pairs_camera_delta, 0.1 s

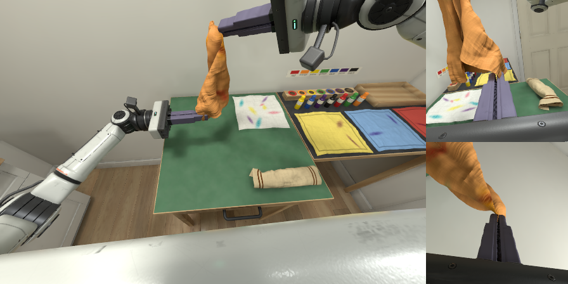R 29 -262 326, -77 -28 57, -51 -25 -82, 2. L -29 -87 468, 100 -8 2, 8 82 -57, 2. Base. Head -6 54. Camera 1322, 0 -58 -81

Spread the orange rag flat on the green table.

R: position x=+21 y=+1 z=+2 rotation rx=-7.0 ry=-2.3 rz=+2.9 grip=+2 | L: position x=-15 y=-9 z=-11 rotation rx=+1.0 ry=-4.4 rz=+2.5 grip=+2 | base forward=+0 left=+0 turn_left=+0.0 | head pan=-0.1 tilt=+0.0
